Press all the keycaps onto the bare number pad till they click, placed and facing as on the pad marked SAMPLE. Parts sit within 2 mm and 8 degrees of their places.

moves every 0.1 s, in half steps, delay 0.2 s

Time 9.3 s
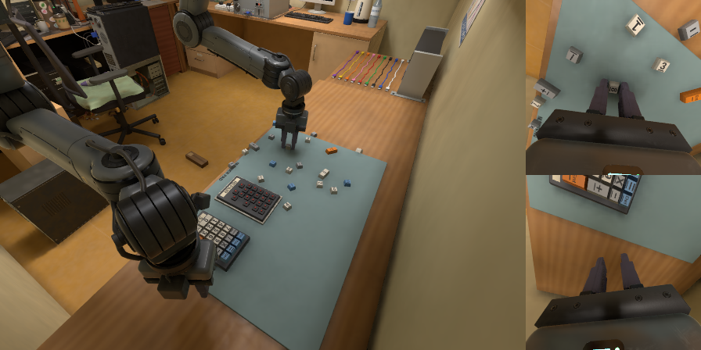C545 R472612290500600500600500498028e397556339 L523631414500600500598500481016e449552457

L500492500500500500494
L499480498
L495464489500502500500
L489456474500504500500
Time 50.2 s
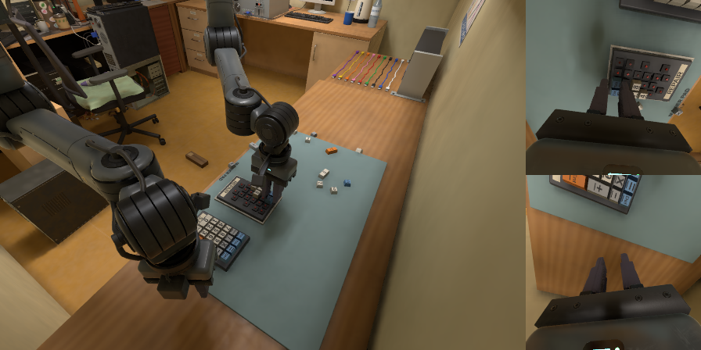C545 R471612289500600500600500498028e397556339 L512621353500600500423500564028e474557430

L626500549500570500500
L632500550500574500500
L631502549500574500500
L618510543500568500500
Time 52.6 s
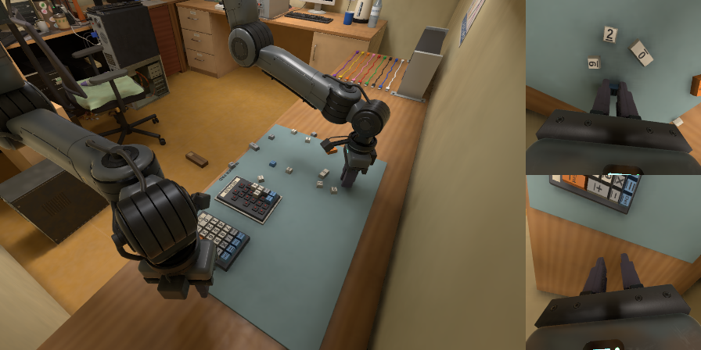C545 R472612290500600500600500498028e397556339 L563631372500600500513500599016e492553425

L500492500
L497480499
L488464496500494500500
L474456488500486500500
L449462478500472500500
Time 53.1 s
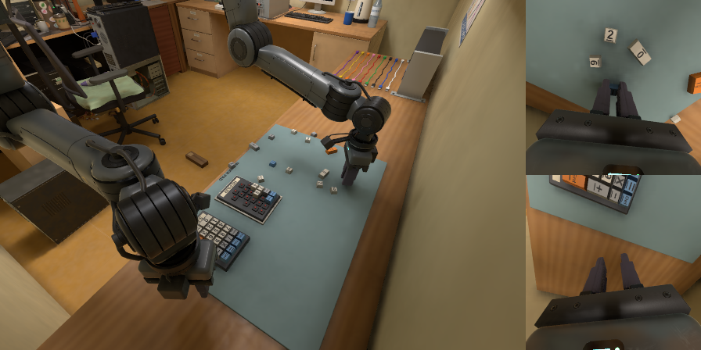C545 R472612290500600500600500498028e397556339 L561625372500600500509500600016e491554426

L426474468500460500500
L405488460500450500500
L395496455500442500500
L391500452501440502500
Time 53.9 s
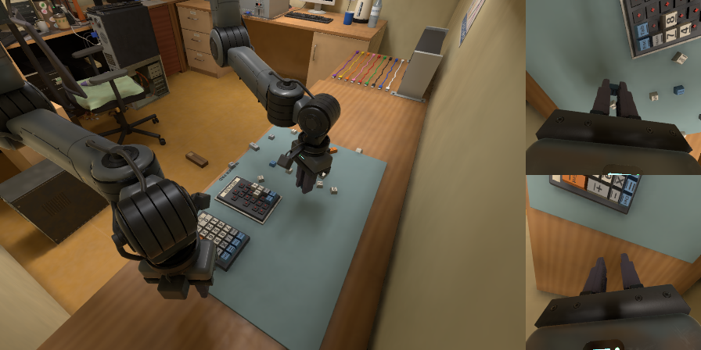C545 R472612290500600500600500498028e397556339 L522620355500600500440500580016e477556430

L419502463500454500500
L442506475500468500500
L466510486501480502500
L484508493
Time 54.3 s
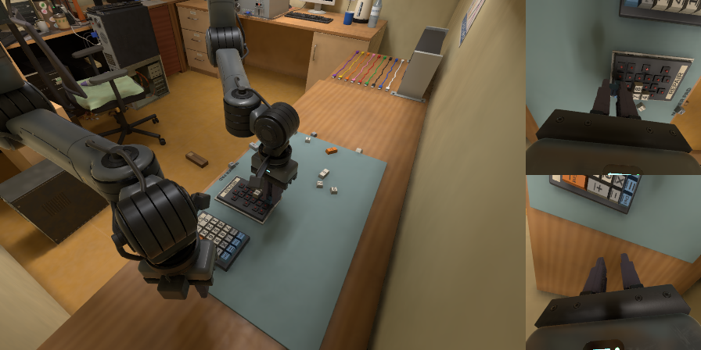C545 R471612289500600500600500498028e396556339 L504621347501600500417500555016e474556426

L496502498500498500500
hold
hold
hold
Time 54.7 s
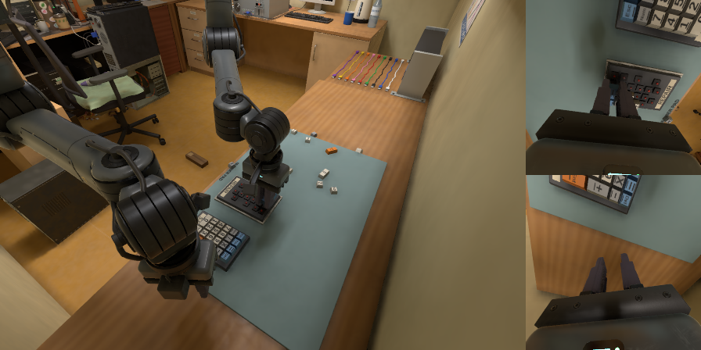C545 R472612290500600500600500498028e397556339 L502622346500600500414500552016e473556425

L501508502500500500490
L501516502
L500518500
L499516498
L500516500
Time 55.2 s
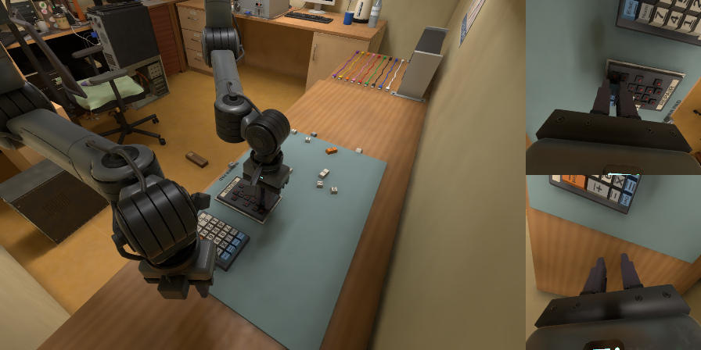C545 R472612290500600500600500498028e397556339 L502624346500600500414500552016e471556424

L500518500
L500518500
L500522500
L500522500
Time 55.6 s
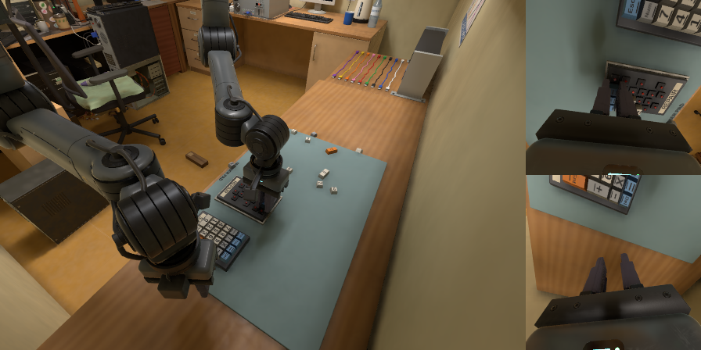C545 R472612290500600500600500498028e397556339 L502626346500600501414500552016e470555423

hold
hold
L500510500
L500500500497500499510
L500498500497500499506
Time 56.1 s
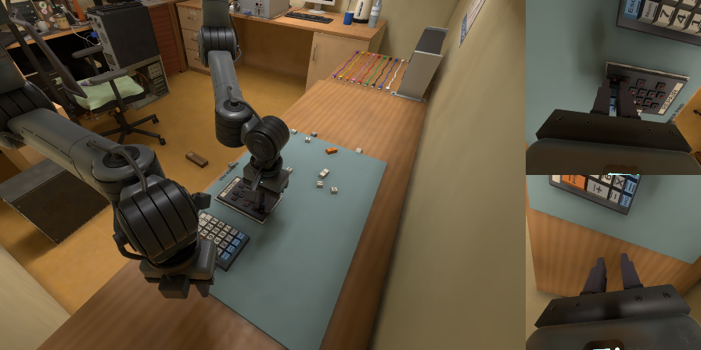C545 R472612290500600500600500498028e397556339 L502626346500600501414499552016e470556423

hold
hold
L500496500
L500488500
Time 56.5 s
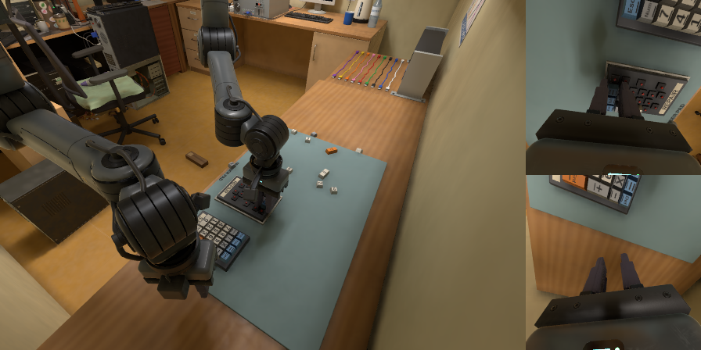C545 R472612290500600500600500498028e396556339 L502626346500600500414500552026e469556424

L501480502
L502478511500510500500
L504480526501524502506
L507486550501548502500
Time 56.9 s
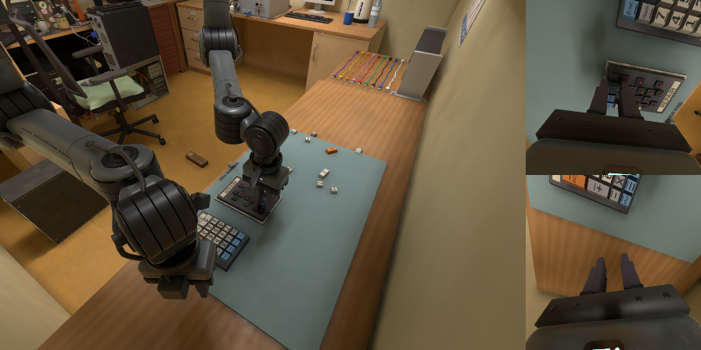C545 R472612289500600500600500498028e397556339 L503622347500600500416500554022e472556426

L509494572500570500500
L512498591500586500500
L514500602500598500500
L514500607500602500500
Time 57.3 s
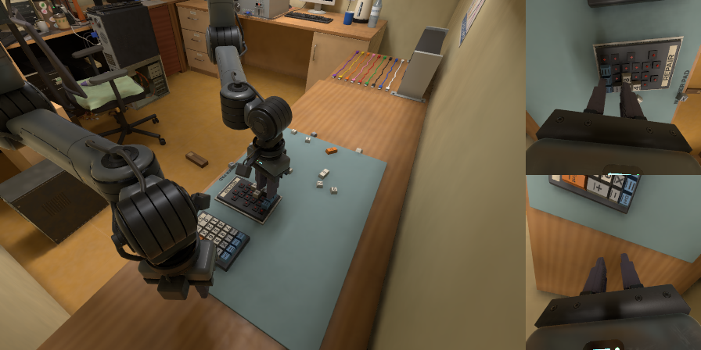C545 R472612290500600500600500498028e397556339 L504620362500600500452500588028e472557443

L513504605500600500500
L513512593500592500500
L511522578500580500500
L509524556500556500500
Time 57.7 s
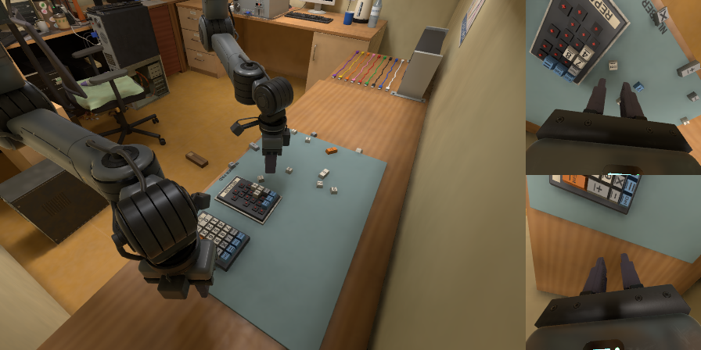C545 R472612290500600500600500498028e397556339 L507621384500600500524500597028e460554460

L505520535500534500500
L502510515500516500500
hold
hold
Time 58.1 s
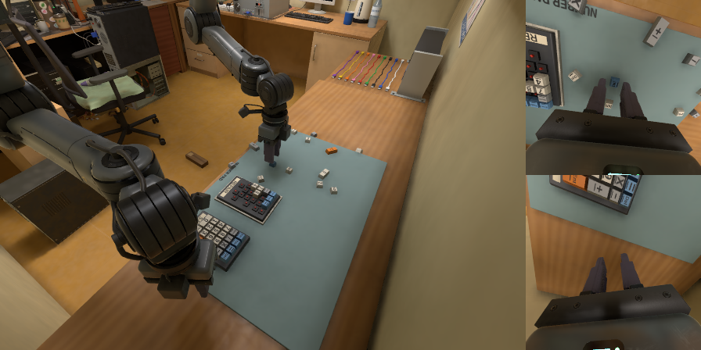C545 R472612290500600500600500498028e397556339 L508625393500600499551501586028e453552463

L499510498
L499520498
L499524498
L499522498
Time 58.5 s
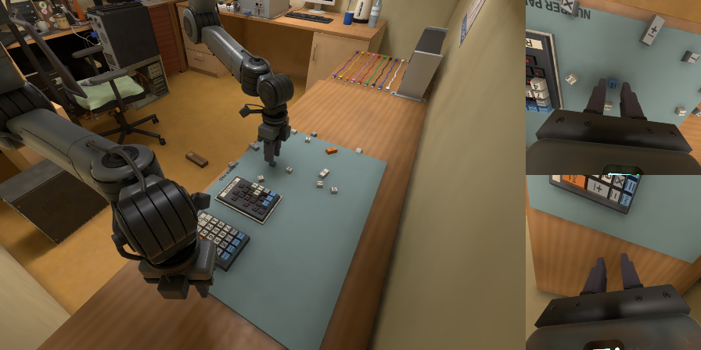C545 R472612290500600500600500498028e397556339 L508627393500600500552500585028e454552462

L500516500
L500508500500500500482
hold
hold
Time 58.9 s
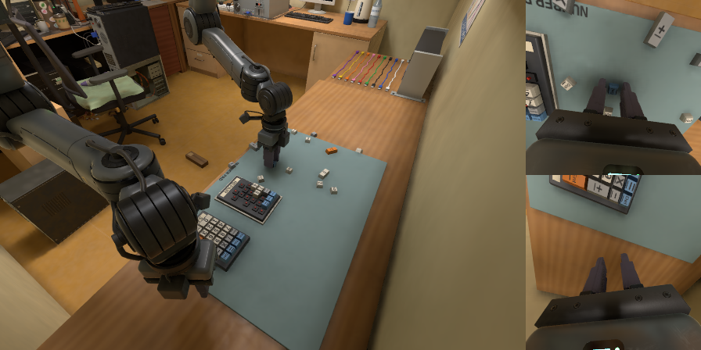C545 R472612290500600500600500498028e396556339 L508631393500600500552500585028e454552462

L500500500
hold
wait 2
L500492500
L499480498502498499500
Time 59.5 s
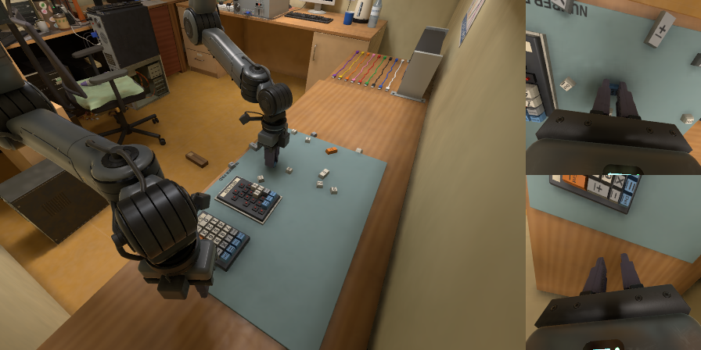C545 R472612290500600500600500498028e397556339 L508631393500600500552500585016e454552462

L497466488502488499500
L498456473500476500500
L493460446498454501500
L487472421500432500500
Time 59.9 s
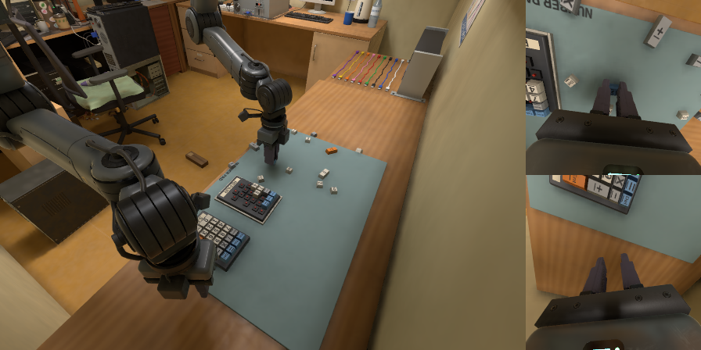C545 R472612290500600500600500498028e397556339 L508625391501600500546500589016e456553463

L484488402501414502500
L482496391500402500500
L478500384500398500500
L479500386500398500500
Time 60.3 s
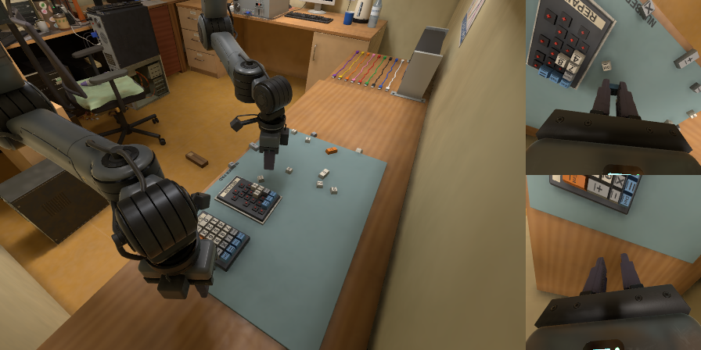C545 R472612290500600500600500498028e396556339 L505620373500600500493500600016e469557450

L483500396500408500500
L486500412499422498500
L491506440499444498500e493490439
L492510465500466500500e489492462
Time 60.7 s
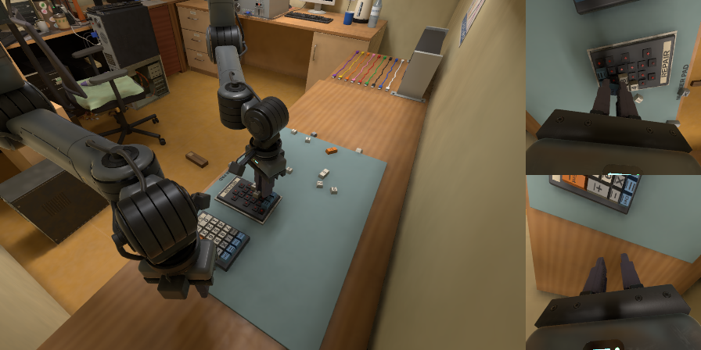C545 R472612289500600500600500498028e396556339 L501620349500600501428499570016e473556427

L496508486500484500500
hold
hold
hold
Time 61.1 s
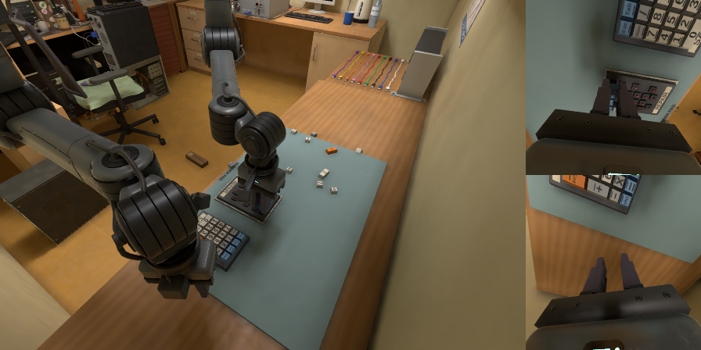C545 R472612290500600500600500498028e397556340 L500622342500600500414500551016e472555422

hold
L500508500498500501490
L500514500
L500516500500500500500
L500516500
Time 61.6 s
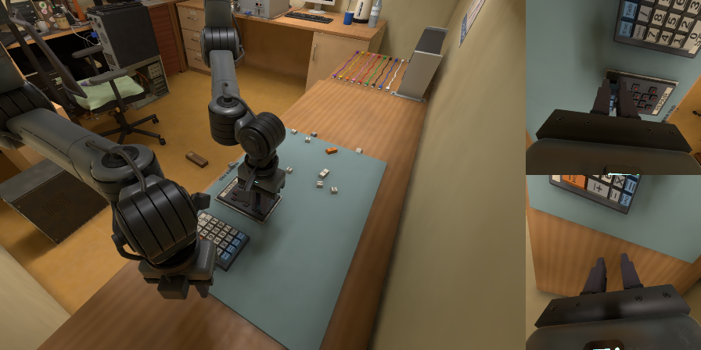C545 R472612290500600500600500498028e397556339 L500623342500600500414500551016e471555422

L502516499
L501518502
L500518500
L500524500
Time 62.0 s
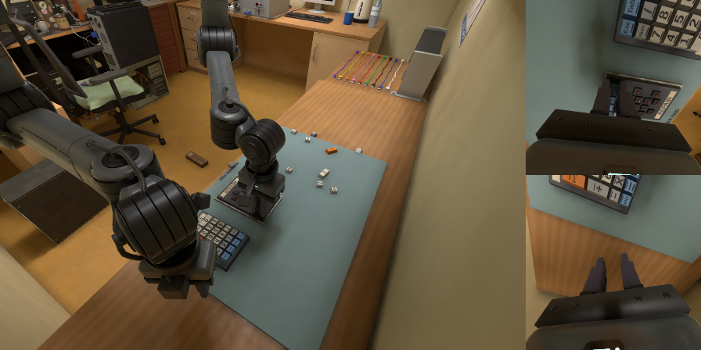C545 R472612290500600500600500498028e397556340 L500626342500600500414500552016e469555420

hold
hold
hold
L500510500
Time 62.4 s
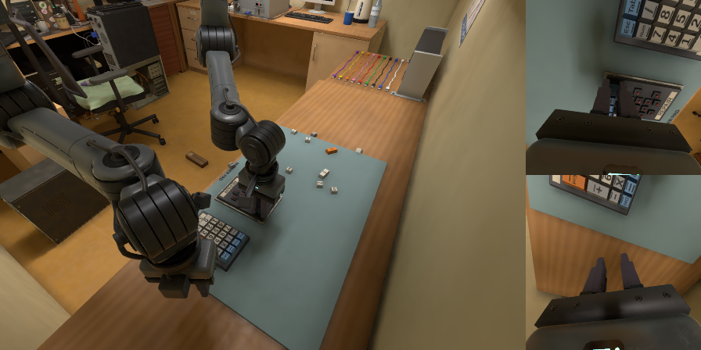C545 R472612290500600500600500498028e397556340 L500626342500600501414499551016e469554420

L500500500499500498510
L500498500500500500506
L502498499498500501500
hold
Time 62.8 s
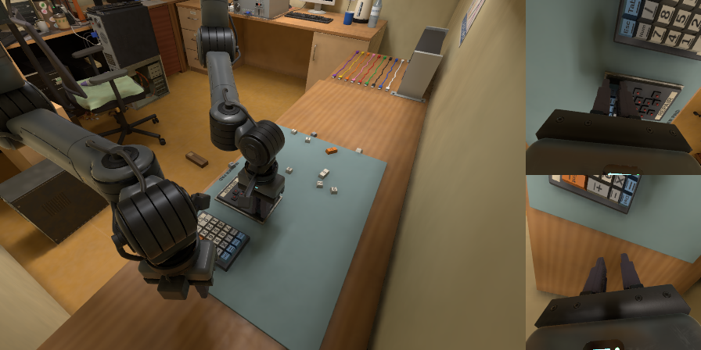C545 R472612289500600500600500498028e397556339 L500626342500600501414500551016e470555420

L500496500
L500488500
L501478502
L507478512500496500500
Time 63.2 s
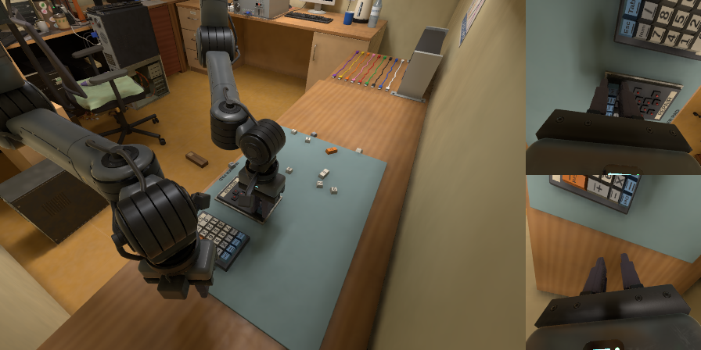C545 R471612290500600500600500498028e397556339 L500625342500600500414500551022e470555421

L515482528500490500506
L530488557500480500500
L543492581500472500500
L556496602502464499500
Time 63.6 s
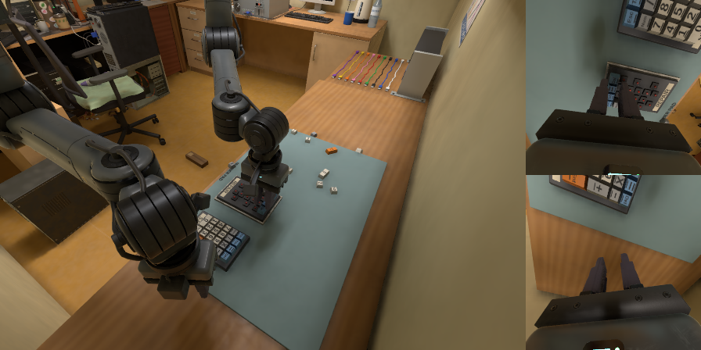C545 R471612289500600500600500498028e397556340 L504621348500600499410500544022e473556427

L562500612503460501500
L564502616501458502500
L562502617500458500500
L563502618500458500500
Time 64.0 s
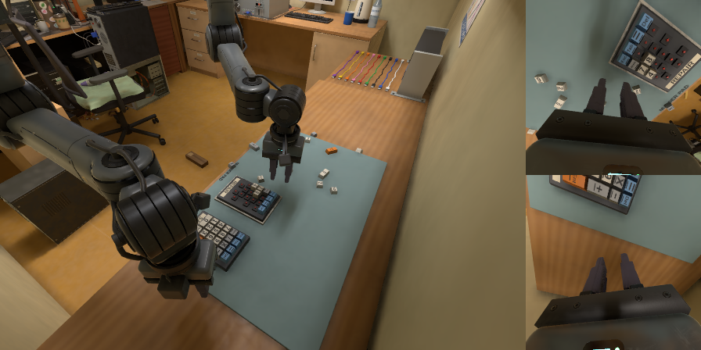C545 R472612290500600500600500498028e397556340 L517620373499600500401500516028e471557442

L565500617502458499500
L566500614502458499500
L566502614502458499500
L565502617500458500500
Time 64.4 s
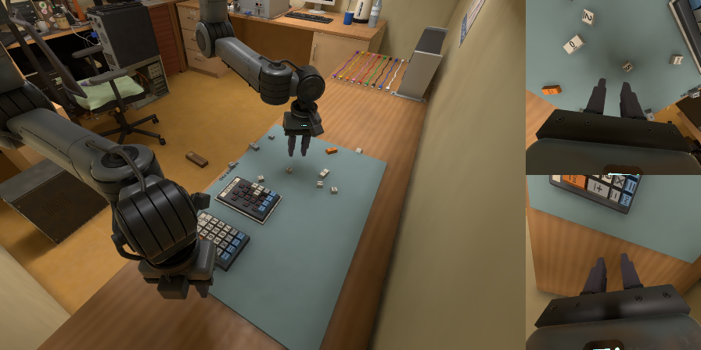C545 R472612290500600500600500498028e397556340 L531620399500600500401500484028e464556447

L564502616500458500500e495502480
L560512604502462499500
L550522589502468499500
L535524561500478500500
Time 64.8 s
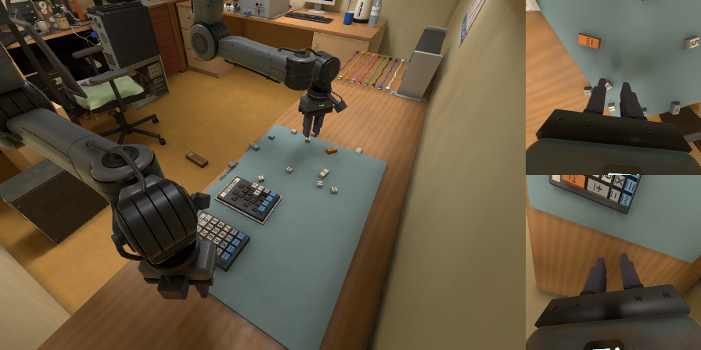C545 R472612290500600500600500498028e397556339 L546622427500600500413500452028e463557442

L521520534500486500500
L508512514502494499500
L502504503
hold
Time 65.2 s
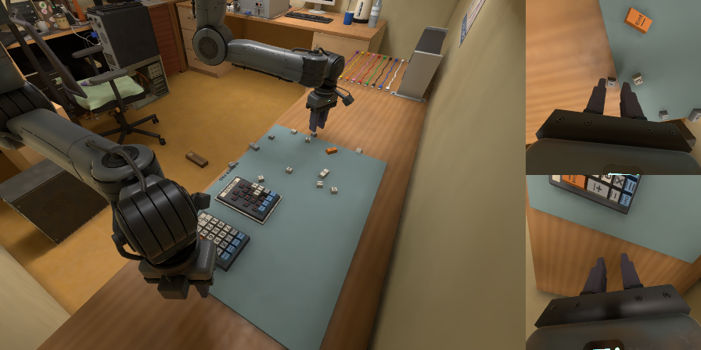C545 R472612290500600500600500498028e396556339 L550625434500600500417500444028e466557435

hold
hold
L502512499
L501522502
L500528500
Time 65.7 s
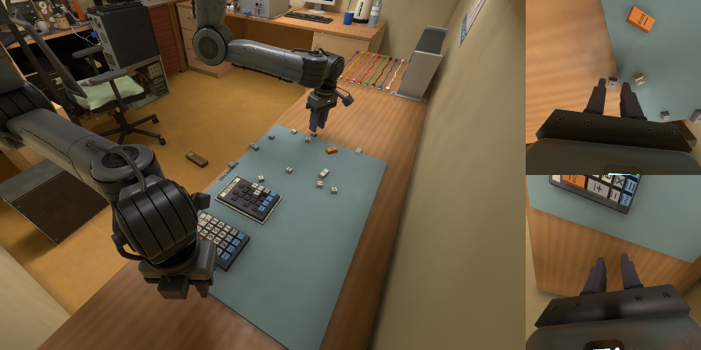C545 R472612290500600500600500498028e397556339 L550625434500600500417500444028e466557434

L500526500
L499518498
L500510500
L504504502
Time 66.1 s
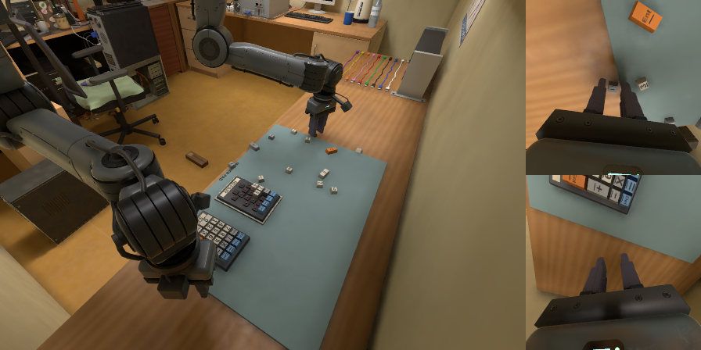C545 R472612289500600500600500498028e396556339 L550631434500600500417500444028e467556429

L509500506
L515498509
L518500510
L519500512
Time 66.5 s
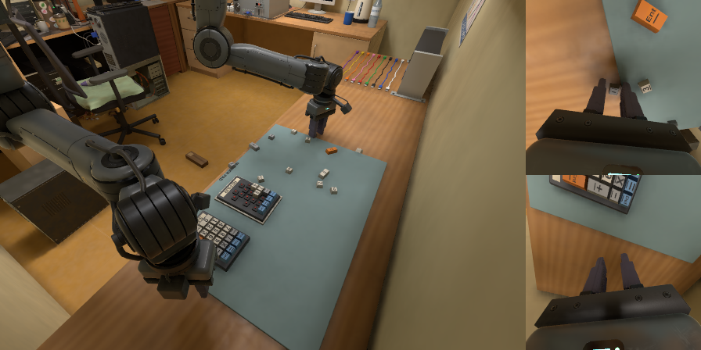C545 R472612290500600500600500498028e397556339 L551632435500600500417500444028e468556428

L517500513
L513500510
L509500506
L500500500
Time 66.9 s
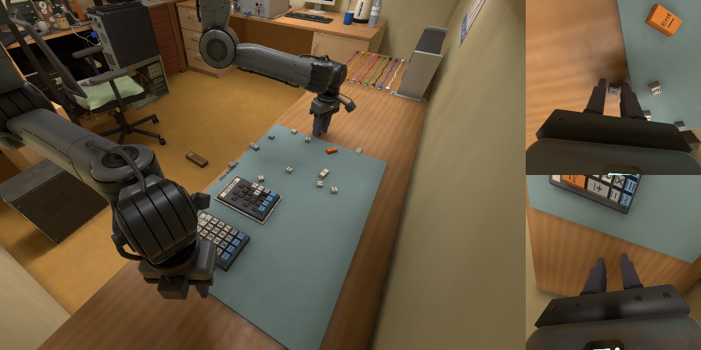C545 R472612290500600500600500498028e397556339 L555632437500600500417500444028e472556429

L492500495
L491500494
hold
L500500500
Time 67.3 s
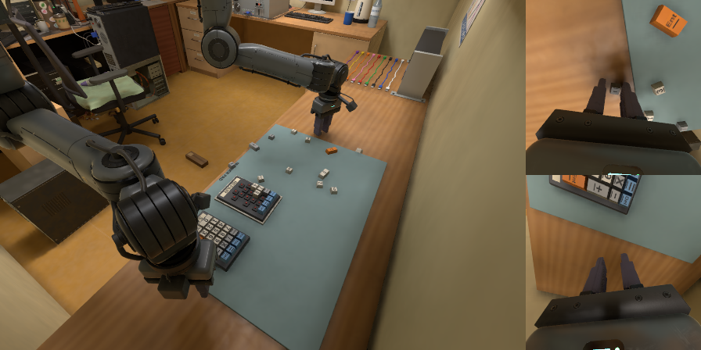C545 R472612290500600500600500498028e397556339 L554632437500600500417500444028e471556429

hold
hold
L500504500
L500506500
hold
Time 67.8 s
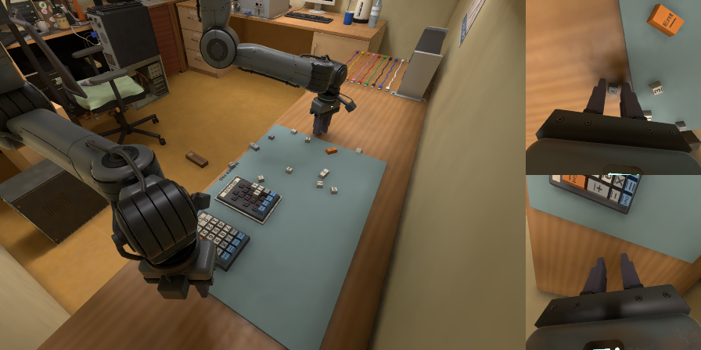C545 R472612290500600500600500498028e397556339 L554632437500600500417500444028e471556428

L500502500500500500482
L500502500
hold
hold
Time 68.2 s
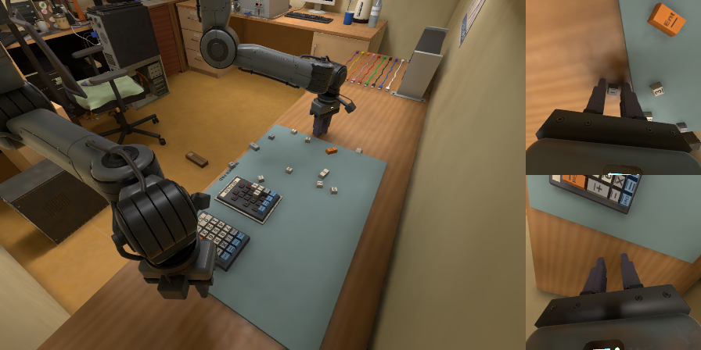C545 R472612290500600500600500498028e397556339 L554633437500600500417500444028e471556428

hold
hold
hold
L500492500
L499480498500502500500
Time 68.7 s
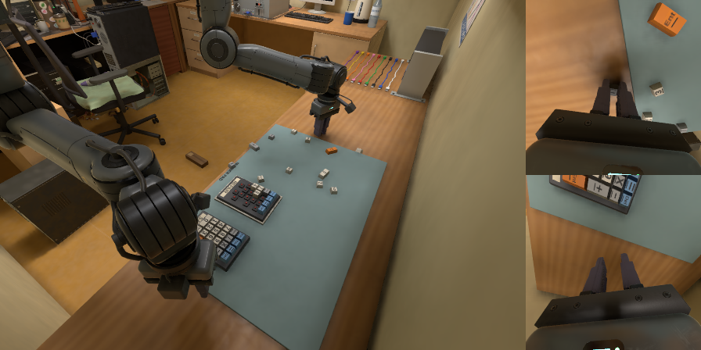C545 R472612290500600500600500498028e397556339 L554633437500600500417500444016e471556428

L494462490500510500500
L483450473500524500500
L465454447500546500500
L446464420501568502500
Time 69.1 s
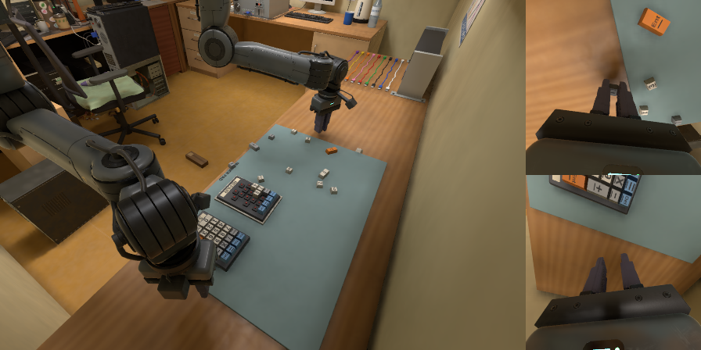C545 R472612290500600500600500498028e397556339 L552624432501600500410501456016e468557435

L433480398499586503500
L425494389498596501500
L423500383498600501500
L423500383498602501500
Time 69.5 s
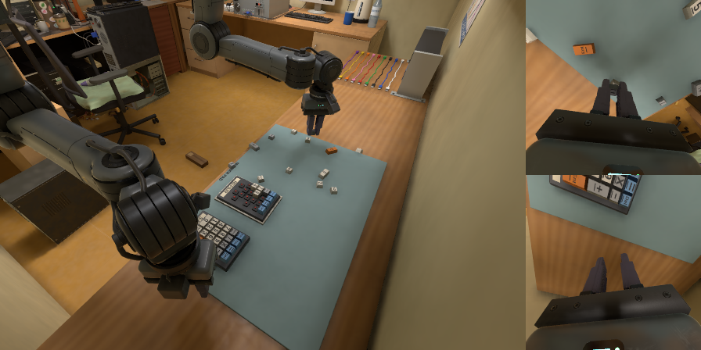C545 R472612290500600500600500498028e397556339 L537620410500600501402500520016e460556447

L425500382498602501500
L425500382498602501500
L424500380498602501500
L424500380498602501500
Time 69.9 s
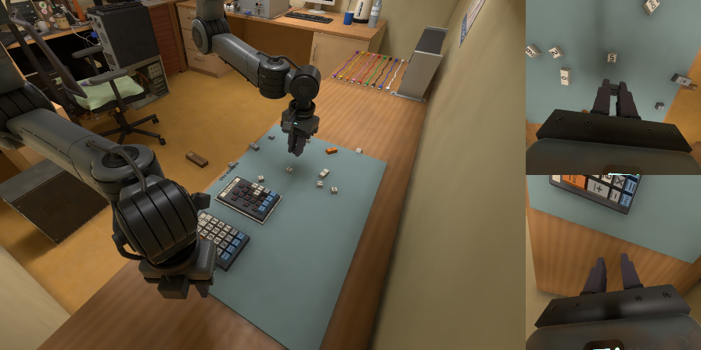C545 R472612290500600500600500498028e397556339 L520620384500600501444499583016e463556453

L424500380498602501500
L428498382498600501500
L436498392498592501500
L445500407498578501500
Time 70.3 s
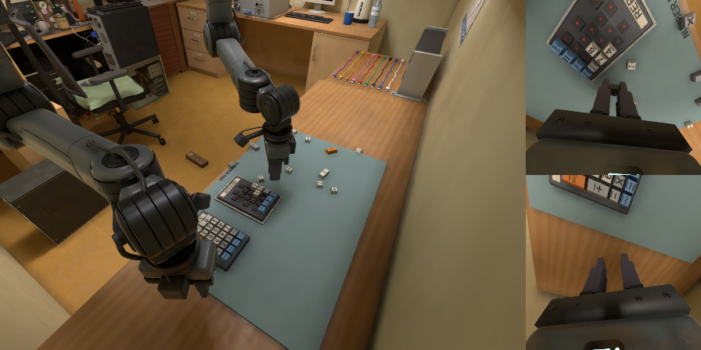C545 R472612290500600500600500498028e396556339 L503620359500600501516499599016e471557445

L461506433498556501500
L477510458498534501500
L490508480498516501500
hold
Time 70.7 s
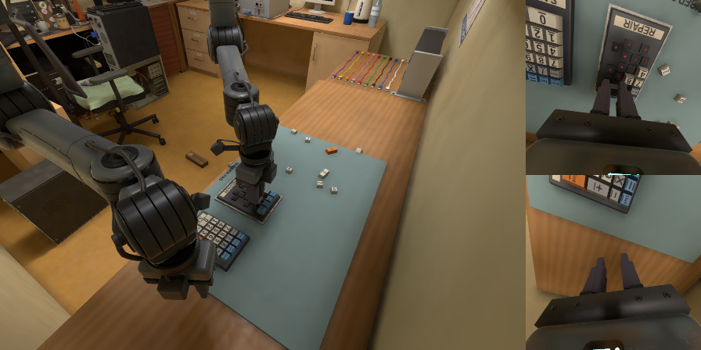C545 R472612289500600500600500498028e396556339 L496622347500600500550500587016e474557434

hold
hold
hold
L500506500500500500490
L500514500
